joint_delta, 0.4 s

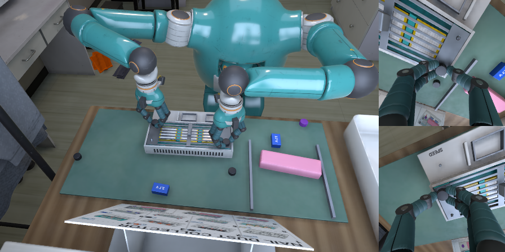R joints 124 98 -80 130 -74 87 166, 404 -278 869, 0 -1 -100, 28 96 -1, 14, tips 0 -17 145, 12 15 146, -12 14 146. L joints 129 37 -75 95 -79 92 -158, 463 -42 868, -1 0 -100, -43 90 1, 14, tips 0 17 145, 12 -14 145, -12 -16 146. Torso joints 323. Base. Camera 966 -76 1519, -64 -10 -76, -11 99 -3

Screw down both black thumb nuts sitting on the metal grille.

R501498501501501501503503t500498500i500502500m500502500 L502498498498498503500502t500502500i500498500m500499500 B500500500
